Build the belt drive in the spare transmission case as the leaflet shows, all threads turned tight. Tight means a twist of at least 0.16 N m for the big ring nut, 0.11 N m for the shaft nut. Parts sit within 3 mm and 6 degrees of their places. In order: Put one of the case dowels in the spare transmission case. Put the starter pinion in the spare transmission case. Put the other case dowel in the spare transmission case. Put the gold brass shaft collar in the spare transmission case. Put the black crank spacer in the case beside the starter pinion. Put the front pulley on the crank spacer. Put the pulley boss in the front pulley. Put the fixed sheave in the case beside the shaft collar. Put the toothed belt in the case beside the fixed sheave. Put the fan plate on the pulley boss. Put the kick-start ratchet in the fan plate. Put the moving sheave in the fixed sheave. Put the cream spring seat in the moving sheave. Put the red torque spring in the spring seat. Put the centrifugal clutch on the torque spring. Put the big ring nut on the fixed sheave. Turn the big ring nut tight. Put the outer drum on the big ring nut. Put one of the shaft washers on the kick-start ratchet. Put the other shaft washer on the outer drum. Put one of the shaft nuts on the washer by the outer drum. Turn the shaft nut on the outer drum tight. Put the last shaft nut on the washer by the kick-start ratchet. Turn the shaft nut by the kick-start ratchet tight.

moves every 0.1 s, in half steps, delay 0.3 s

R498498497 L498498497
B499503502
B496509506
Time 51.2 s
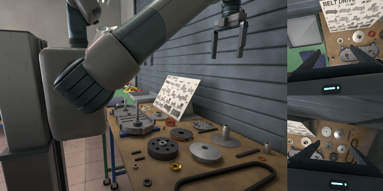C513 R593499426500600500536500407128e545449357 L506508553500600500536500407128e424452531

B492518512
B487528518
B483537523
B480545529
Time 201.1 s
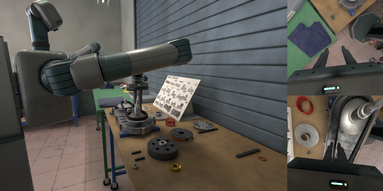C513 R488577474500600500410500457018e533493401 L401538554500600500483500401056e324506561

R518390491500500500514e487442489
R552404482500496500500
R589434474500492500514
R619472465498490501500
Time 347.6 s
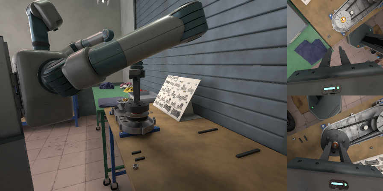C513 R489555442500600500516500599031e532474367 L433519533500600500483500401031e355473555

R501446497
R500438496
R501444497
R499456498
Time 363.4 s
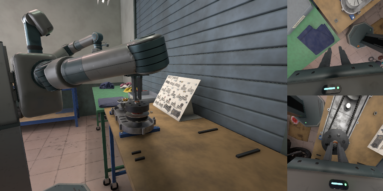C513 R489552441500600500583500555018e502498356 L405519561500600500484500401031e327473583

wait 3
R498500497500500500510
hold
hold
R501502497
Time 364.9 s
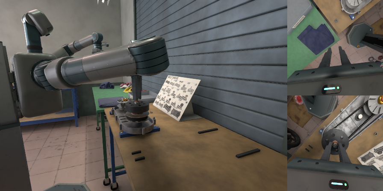C513 R489552442500600500541500591028e502499356 L405519561500600500484500401031e327473583

R500502496501364502500
R501500497503364501500
R501500497502364499500
R501502497500364500500e511502522
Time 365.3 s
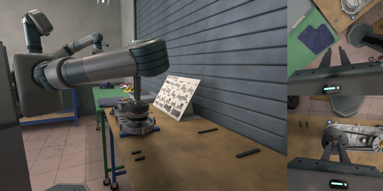C513 R489552442500600499472501596028e503500357 L405519561500600500484500401031e327473583

R501502497500366500500
R501500497500366500500
R500500496500364500500
R500502496500364500500e510502520
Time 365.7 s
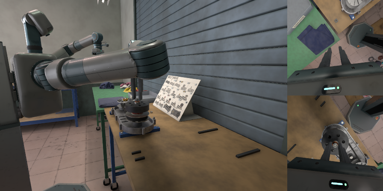C513 R489552442500600500411500546028e503502357 L405519561500600500484500401031e327473583

R500502496500364500500
R499502498500364500500
R499500498500364500500
R501500497500364500500e510502524
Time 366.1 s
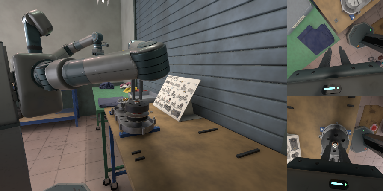C513 R489552441500600500409500459028e503503357 L405519561500600500484500401031e327473583

R500502496500366500500
R500502496500366500500
R500502496500364500500
R501500497500364500500e510504524
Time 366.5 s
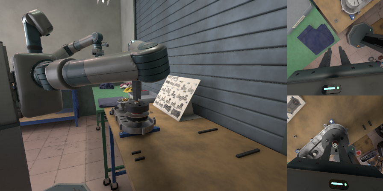C513 R489552442500600500467500406028e504504358 L405519561500600500484500401031e327473583

R501500497500364500500
R501500497500364500500
R500502496500382500500
R500502496500422500500
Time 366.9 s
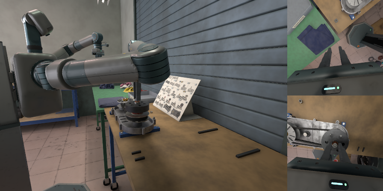C513 R489552441500600500535500406028e504506358 L405519561500600500484500401031e327473583

hold
hold
hold
hold
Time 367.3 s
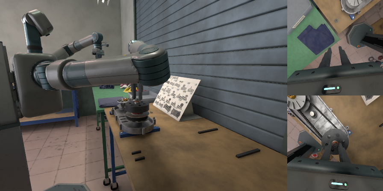C513 R489552441500600500588500453028e504507358 L405519561500600500484500401031e327473583

R501502497500500500472
hold
hold
hold
hold
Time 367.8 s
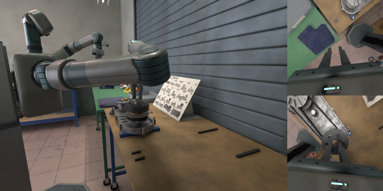C513 R489552441500600500590500455018e504507358 L405519561500600500484500401031e327473583

hold
R501502497500546500500e507490519
R501502497500590500500
R501502497500622500500
R501502497500632500500
R501502497500634500500e507488519
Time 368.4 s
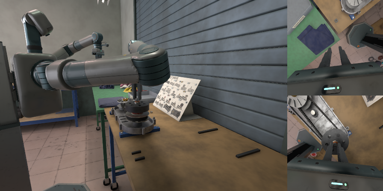C513 R489552441500600500587500450018e504507358 L405519561500600500484500401031e327473583

R501502497500636500500
R501502497500636500500
R501502497500636500500
R501502497500636500500e506486517
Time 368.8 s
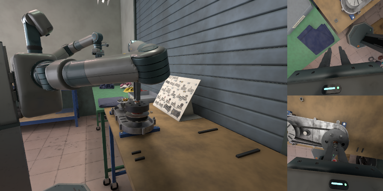C513 R489552442500600500530500405018e504505358 L405519561500600500484500401031e327473583

R501502497500636500500
R501502497500636500500
R500502496500636500500
R500502496500636500500
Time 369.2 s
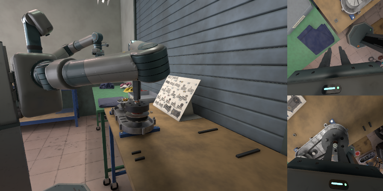C513 R489552442500600500452500413018e504504358 L405519561500600500484500401031e327473583

R500502496500636500500e506488517
R500502496500634500500
R500502496500634500500
R500502496500636500500
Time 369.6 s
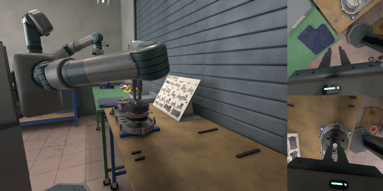C513 R489552442500600500406500465018e503503357 L405519561500600500484500401031e327473583

R500502496500636500500e505484520
R500502496500636500500
R500502496500636500500
R500502496500636500500
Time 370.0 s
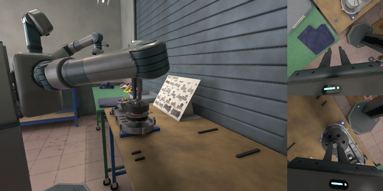C513 R489552442500600500415500552018e503502357 L405519561500600500484500401031e327473583

R500502496500636500500
R500502496500636500500e506486522
R498502497500636500500
R498502497500634500500
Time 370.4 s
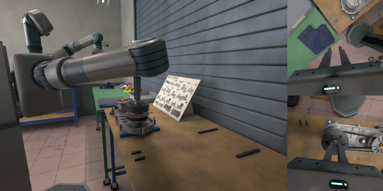C513 R489552442500600500469500595018e502500356 L405519561500600500484500401031e327473583

R498502497500628500500
R499502498500590500500e507486524
R499502498500548500510
hold
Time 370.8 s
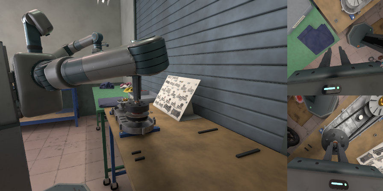C513 R489552442500600500556500583018e502499356 L405519561500600500484500401031e327473583

hold
hold
hold
R501500495
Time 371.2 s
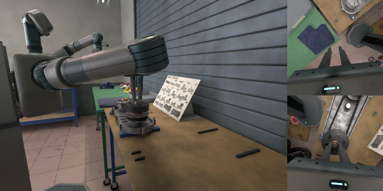C513 R489552442500600500584500555028e502498356 L405519561500600500484500401031e327473583

hold
hold
hold
R499502498501456502500
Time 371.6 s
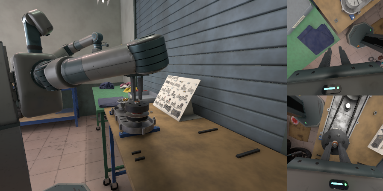C513 R489552442500600500584500555028e502498356 L405519561500600500484500401031e327473583

R499502498500410500500
R501502497500378500500
R501500497500368500500e510500524
R500500496500366500500
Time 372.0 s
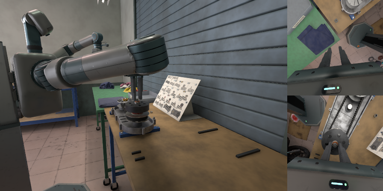C513 R489552442500600500580500560028e502498356 L405519561500600500484500401031e327473583

R500500496500364500500
R500500496500364500500
R500502496500364500500e509498523
R501502497500366500500
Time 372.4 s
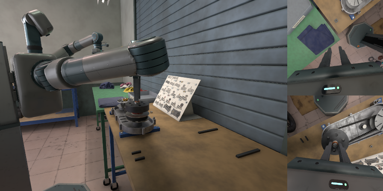C513 R489552442500600500519500598028e502500356 L405519561500600500484500401031e327473583

R501502497500366500500
R501502497501364502500
R501502497501364502500
R501500497501364502500e509500523
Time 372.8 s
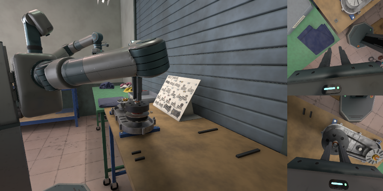C513 R489552441500600500442500581028e503501357 L405519561500600500484500401031e327473583

R498500497500364500500
R498500497502364499500
R498502497502364499500
R501502497500366500500
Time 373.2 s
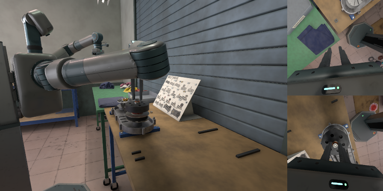C513 R489552442500600500400500504028e503502357 L405519561500600500484500401031e327473583

R501502497500366500500e510502524
R501500497500364500500
R500500496500364500500
R500500496500364500500
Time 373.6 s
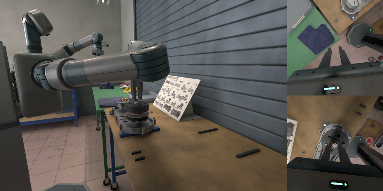C513 R489552442500600500428500431028e503504357 L405519561500600500484500401031e327473583

R500502496500364500500e510506524
R501502497500364500500
R501502497500366500500
R501500497500366500500e510502524
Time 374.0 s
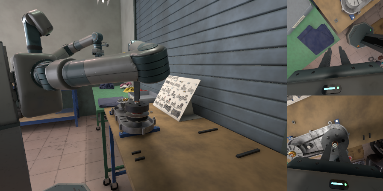C513 R489552442500600500490500401028e504505357 L405519561500600500484500401031e327473583

R500502496500372500500
R500500496500408500500
hold
hold
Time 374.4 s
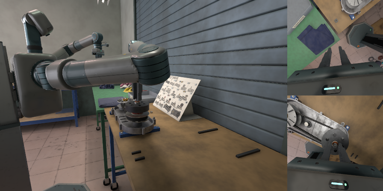C513 R489552442500600500572500430028e504506358 L405519561500600500484500401031e327473583

hold
hold
R501502497500500500472
hold
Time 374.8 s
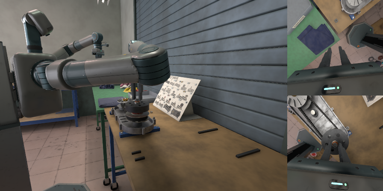C513 R489552441500600500589500455028e504507358 L405519561500600500484500401031e327473583

R501502497
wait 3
R501502497500544500500
R501502497500590500500
R501502497500622500500e507492519
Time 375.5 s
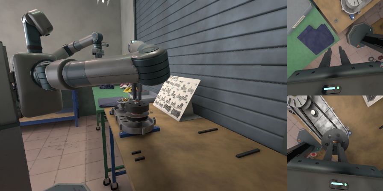C513 R489552441500600500589500455018e504507358 L405519561500600500484500401031e327473583

R501502497500632500500
R501502497500634500500
R501502497500636500500e506486517
R501502497500636500500
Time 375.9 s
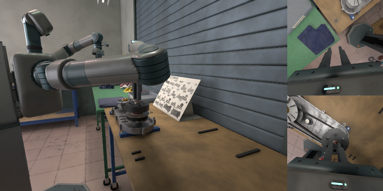C513 R489552441500600500571500430018e504506358 L405519561500600500484500401031e327473583

R501502497500636500500
R501502497500636500500
R501502497500636500500
R501502497500636500500e507490519
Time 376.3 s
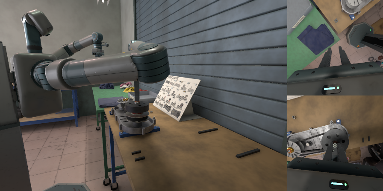C513 R489552442500600500489500401018e504505357 L405519561500600500484500401031e327473583

R500502496500634500500
R500502496500634500500
R500502496500636500500e505484520
R500502496500636500500
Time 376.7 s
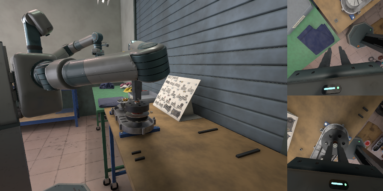C513 R489552442500600500421500439018e503504357 L405519561500600500484500401031e327473583

R500502496500636500500
R500502496500636500500
R500502496500636500500e506486522
R500502496500636500500
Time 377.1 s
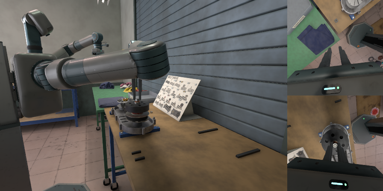C513 R489552442500600500401500515018e503502357 L405519561500600500484500401031e327473583

R500502496500634500500
R500502496500634500500
R500502496500636500500e506486522
R500502496500636500500
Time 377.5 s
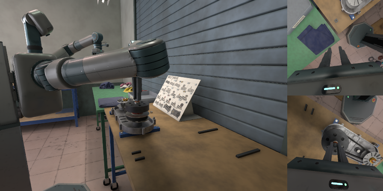C513 R489552442500600500442500582018e503501356 L405519561500600500484500401031e327473583

R500502496501636502500
R498502497501636502500
R498502497500628500500e507486524
R499502498500590500500
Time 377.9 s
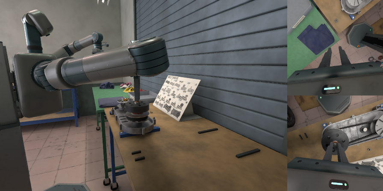C513 R489552442500600500518500598018e502500356 L405519561500600500484500401031e327473583

R499502498500548500510
hold
hold
hold
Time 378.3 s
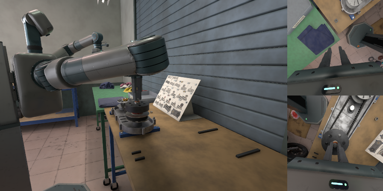C513 R489552441500600500579500561018e502499356 L405519561500600500484500401031e327473583

hold
hold
R500502496500456500500
R500502496500410500500
R500502496500378500500e509500523
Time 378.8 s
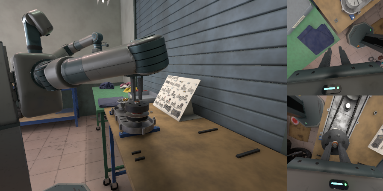C513 R489552442500600500584500555028e502498356 L405519561500600500484500401031e327473583

R501500497501368502500
R501500497501366502500
R501500497500364500500
R500502496502364499500e508500525
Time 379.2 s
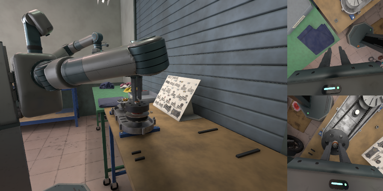C513 R489553442500600500555500583028e502499356 L405519561500600500484500401031e327473583

R500502496502364499500
R500500496500364500500
R501500497500364500500
R501502497500364500500e510502524
